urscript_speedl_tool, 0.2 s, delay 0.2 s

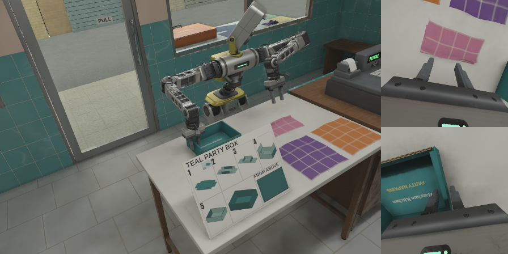R -62 845 1143, 0 100 1, -87 0 -50, 28. L 418 750 1388, 16 95 -27, -86 0 -51, 52. Base. Camera 1732, -6 54 84, 99 10 0

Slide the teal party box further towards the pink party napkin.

speedl(in_tool([-0.001, -0.002, 0.000, 0.00, 0.00, 0.00]), a=5) # right
rq_move(203) # right
speedl(in_tool([0.000, 0.000, 0.000, 0.00, 0.00, 0.00]), a=5) # left
rq_move(135) # left
set_base([0.000, 0.000, 0.00])
